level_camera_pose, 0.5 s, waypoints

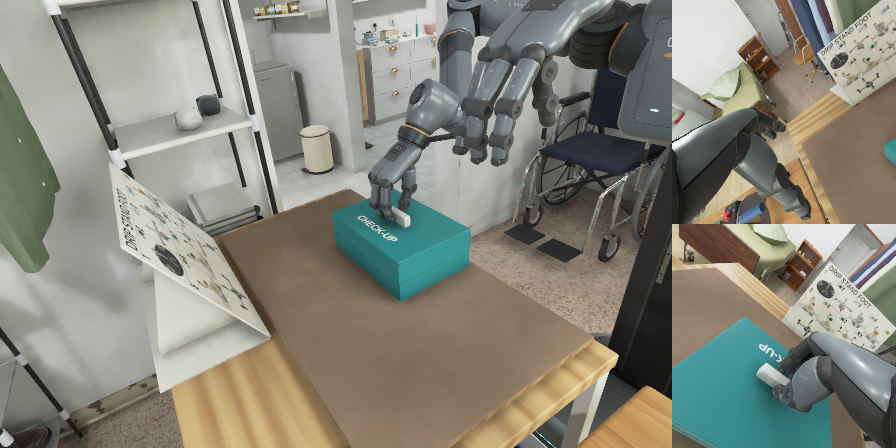R 71 390 691, -2 100 -1, -87 -3 -50, 10, tips 17 34 123, 25 60 124, 6 60 124, -14 43 57. L 165 142 399, 0 100 0, 86 0 51, 96, tips 17 13 122, 29 -106 123, 6 -107 125, -18 -107 121. Camera 1330, -6 50 86, 99 13 0
R518598423498600499413497450010t500500500i500500500m500500500r500500500 L541536350500600500586500551096t500500500i500500500m500500500r500500500

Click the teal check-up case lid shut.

R518601423499600499413498450000t504529487i499483493m500486493r500499500
